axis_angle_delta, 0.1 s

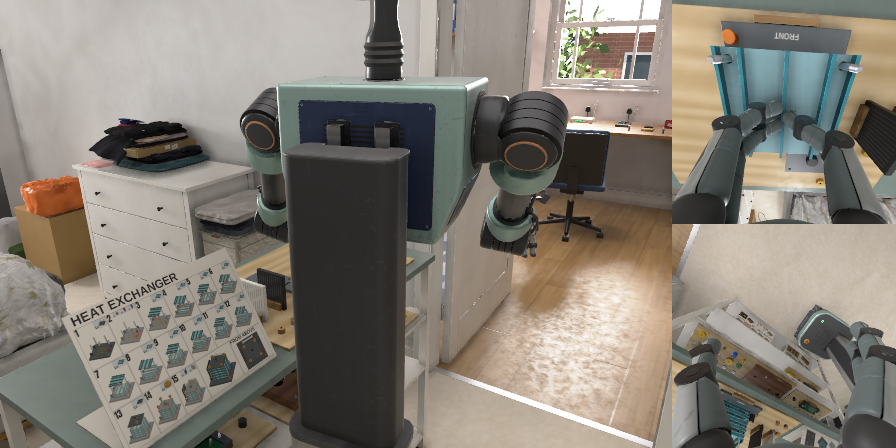R 582 -168 227, -1 0 -100, -83 -56 1, 126, tips 0 -80 143, 12 78 144, -12 79 144. L 541 373 141, 0 0 -100, -99 16 0, 0, tips 0 8 145, 12 -9 146, -12 -9 146. Base. Camera -807 -329 759, 84 42 -33, 43 -90 -3

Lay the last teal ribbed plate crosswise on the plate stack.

right position: 0.0 0.0 0.0; thumb: 0.0 0.1 0.0; index: 0.0 0.0 0.0; middle: 0.0 0.0 0.0
left position: 0.0 0.0 -0.1; rotation: -0.76 0.61 -0.23 0.1; gripper: 0.4; thumb: 0.0 0.3 0.0; index: 0.0 -0.3 0.0; middle: 0.0 -0.2 0.0
base: 0.0 0.0 0.0
